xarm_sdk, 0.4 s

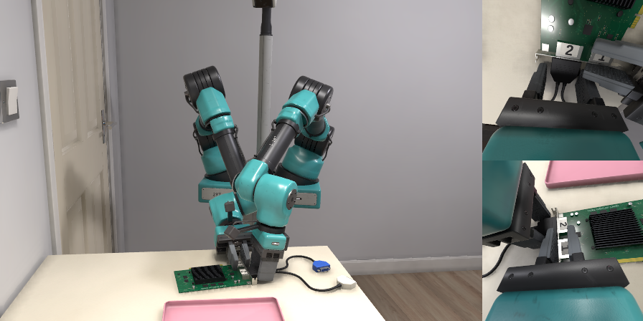R 760 5 26, 85 34 -39, 38 -93 1, 18. L 777 58 17, 6 -16 -99, -93 -37 0, 51. Camera 1699 111 486, -97 -11 -21, -12 99 2
right.set_servo_cartesian([760.3, 4.8, 25.7, 179.2, -66.8, 22.9])
right.set_gripper_position(166)
left.set_servo_cartesian([777.3, 58.2, 17.2, -179.9, -9.7, -68.2])
left.set_gripper_position(459)

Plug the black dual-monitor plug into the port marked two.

right.set_servo_cartesian([760.4, 4.6, 25.8, 179.4, -66.3, 22.8])
right.set_gripper_position(284)
left.set_servo_cartesian([773.0, 70.0, 29.7, -180.0, -9.7, -68.3])
